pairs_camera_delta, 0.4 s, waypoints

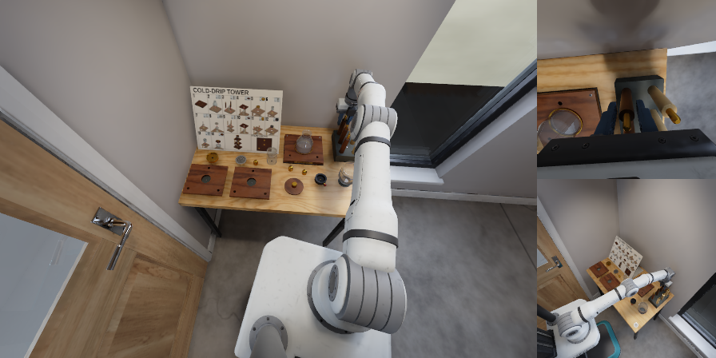R 366 -276 1006, 1 52 85, 100 6 -5, 31. Camera 844, 0 -52 -86

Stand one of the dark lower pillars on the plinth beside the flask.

position x=+0 y=+0 z=+0 grip=-15
